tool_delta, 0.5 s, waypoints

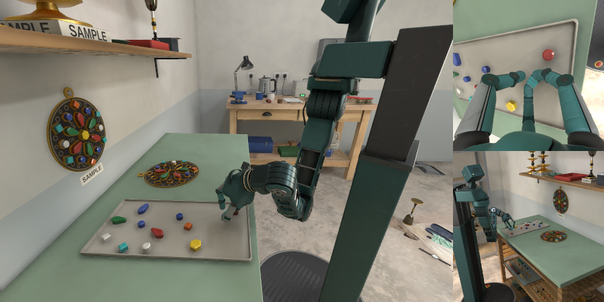R -2 426 514, -34 90 28, 69 44 -58, 18, tips 0 -15 150, 15 8 152, -17 10 152. Base. Camera 478, 0 40 92, 100 0 0

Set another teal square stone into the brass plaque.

R541331576500529561485t500501500i495497497m506496497 B500500500
